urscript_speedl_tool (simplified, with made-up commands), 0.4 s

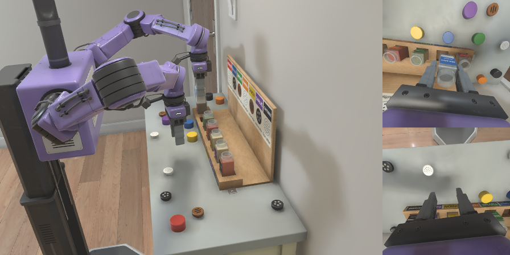R -83 555 975, 0 100 1, -27 0 96, 47. L -1 507 1244, -1 100 0, -8 0 100, 45. Base. Camera 660, -3 47 88, 100 7 0

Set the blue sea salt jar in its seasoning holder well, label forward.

right: speedl(in_tool([0.095, -0.087, 0.112, 0.00, 0.01, -0.08]), a=5)
right: rq_move(128)
left: speedl(in_tool([-0.015, -0.021, 0.069, 0.01, 0.00, -0.08]), a=5)
left: rq_move(160)
set_base([0.000, 0.000, 0.000])
